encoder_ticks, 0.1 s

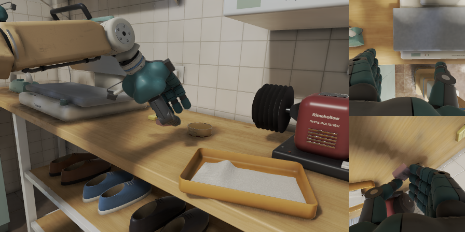R joints 3 36 98 -155 57 149, 580 -465 958, 67 -11 -73, 60 66 45, 17, tips 0 -26 180, 43 17 183, 14 17 183, -14 17 183, -43 17 183. L joints 2 77 129 65 -81 129, 441 407 1134, 41 0 -91, 0 -100 0, 156, tips 0 97 180, 43 -93 183, 14 -93 183, -14 -93 183, -43 -93 183. Torso joints 667. Camera 68 -901 1115, 74 63 -24, 65 -76 3
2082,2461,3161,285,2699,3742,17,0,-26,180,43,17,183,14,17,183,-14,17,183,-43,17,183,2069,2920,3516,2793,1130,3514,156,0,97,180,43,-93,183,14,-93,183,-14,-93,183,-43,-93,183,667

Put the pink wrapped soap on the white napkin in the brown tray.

2078,2489,3150,301,2692,3765,2,0,-22,178,43,15,182,14,15,182,-14,15,182,-43,15,182,2068,2920,3516,2793,1130,3514,156,0,97,180,43,-93,183,14,-93,183,-14,-93,183,-43,-93,183,667
